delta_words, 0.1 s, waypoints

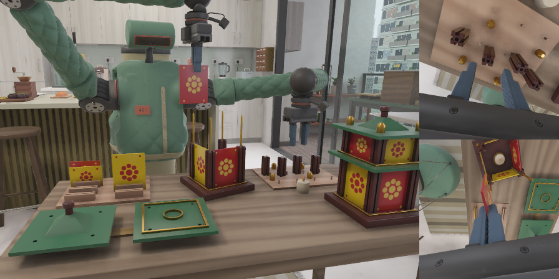R -39 -13 921, -1 100 0, 45 0 -89, 2. L 308 232 1004, 0 100 0, -91 -1 -42, 39. Camera 1115, 0 22 98, 100 -1 0

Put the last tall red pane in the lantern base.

R right 37 down 3 away 19 cw 1 close 2 L right 3 down 20 tipaway 0
